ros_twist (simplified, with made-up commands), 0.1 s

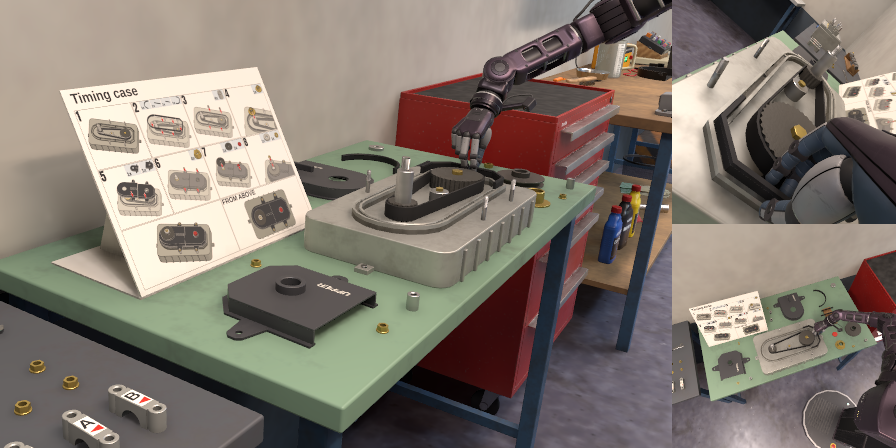R 407 -373 87, 4 7 -100, 74 67 8, 10, tips 13 26 105, 20 49 106, 5 47 103, -9 35 50, -18 34 45. Base. Camera 1012 963 455, -23 -92 -33, -97 22 7

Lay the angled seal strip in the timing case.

twist: {linear: {x: 0.001, y: -0.001, z: 0.086}, angular: {x: 0.00, y: 0.00, z: 0.00}}
gripper: {position: 0.017}
thumb: {thumb_x: 0.000, thumb_y: 0.000, thumb_z: 0.000}
index: {index_x: 0.000, index_y: 0.000, index_z: 0.000}
middle: {middle_x: 0.009, middle_y: 0.014, middle_z: 0.005}
ring: {ring_x: 0.000, ring_y: 0.000, ring_z: 0.000}
little: {little_x: 0.000, little_y: 0.000, little_z: 0.000}
cmd_vel: {linear: {x: 0.000, y: 0.000}, angular: {z: 0.00}}
